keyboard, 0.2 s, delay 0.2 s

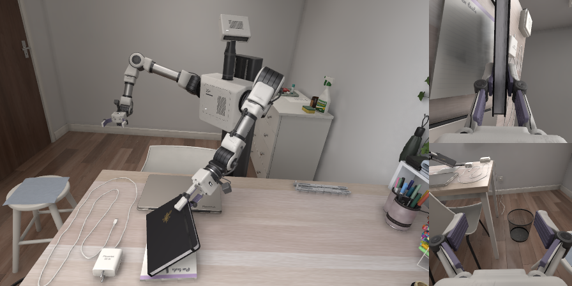R -515 538 1223, 1 7 -100, -100 4 -1, 96. L -54 508 571, -58 48 -66, -53 -84 -14, 17. Camera 1353, 4 44 90, 100 -8 0

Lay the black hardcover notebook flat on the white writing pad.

L> a3 f11 s1 x17
